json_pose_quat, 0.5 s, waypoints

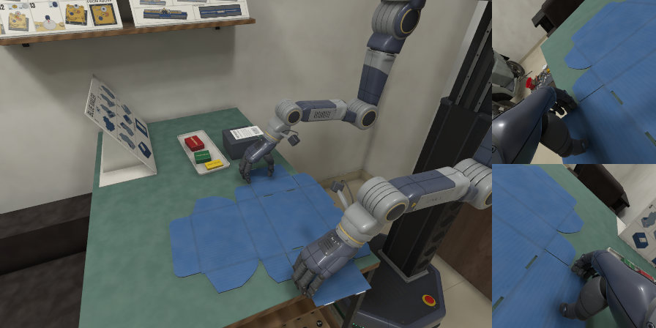R 529 -198 817, -7 0 -100, 99 -8 -7, 60, tips 15 9 124, 21 85 125, 4 84 125, -12 85 122, -28 87 109. L 559 193 817, -7 1 -100, -99 8 7, 59, tips 15 -10 124, 22 -84 125, 4 -84 125, -12 -85 122, -27 -87 109. Base. Camera 832 483 1387, -29 -77 -57, -93 37 -2
{"right": {"position": [0.529, -0.198, 0.817], "rotation": [0.021, -0.733, -0.679, 0.025], "gripper": 0.060, "thumb": [0.015, 0.009, 0.124], "index": [0.021, 0.085, 0.125], "middle": [0.004, 0.084, 0.125], "ring": [-0.012, 0.085, 0.122], "little": [-0.028, 0.087, 0.109]}, "left": {"position": [0.559, 0.193, 0.817], "rotation": [0.022, 0.678, -0.734, -0.024], "gripper": 0.059, "thumb": [0.015, -0.010, 0.124], "index": [0.022, -0.084, 0.125], "middle": [0.004, -0.084, 0.125], "ring": [-0.012, -0.085, 0.122], "little": [-0.027, -0.087, 0.109]}, "base": [0.000, 0.000, 0.000]}

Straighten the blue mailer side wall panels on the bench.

{"right": {"position": [0.489, -0.198, 0.813], "rotation": [0.027, -0.707, -0.706, 0.032], "gripper": 0.058, "index": [0.021, 0.082, 0.125], "middle": [0.004, 0.083, 0.125]}, "left": {"position": [0.489, 0.194, 0.814], "rotation": [0.032, 0.705, -0.708, -0.030], "gripper": 0.058, "index": [0.021, -0.081, 0.125]}}
